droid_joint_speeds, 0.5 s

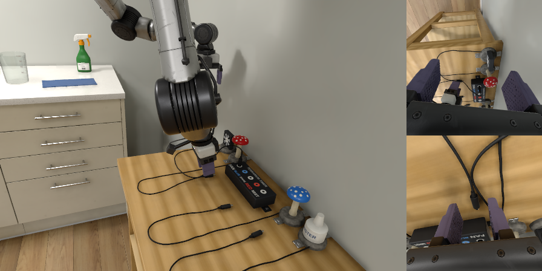R joints -14 31 -39 97 2 -62 75, 245 -254 884, 20 -11 -97, 48 88 0, 41. L joints 42 10 -70 87 44 -89 119, 445 -37 1091, 1 -8 -100, 79 -61 6, 94. Torso joints 759. Base. Camera -323 -729 1375, 67 59 -45, 69 -72 8

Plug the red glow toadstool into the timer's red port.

[0.18, -0.04, 0.00, -0.32, 0.30, 0.11, -0.21, 0.78, 0.00, 0.00, 0.00, 0.00, 0.00, 0.00, 0.00, 0.00, 0.000, 0.000, 0.000, 0.000]
